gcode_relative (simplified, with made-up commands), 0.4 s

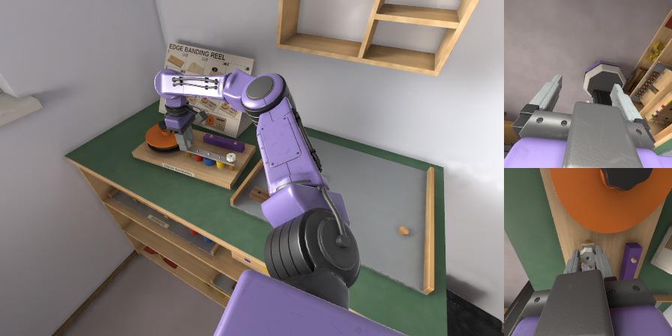R 538 -579 883, 0 0 -100, 12 -99 0, 29. L 429 276 949, 0 0 -100, 0 -100 0, 94. Base. Head -67 44. Camera 83 -75 1392, 28 -66 -70, -92 -39 0

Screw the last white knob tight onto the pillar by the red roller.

T1 G91 G1 X-1.0 Y1.5 Z-0.3 A0.2 B0.0 C-10.4 S23.2
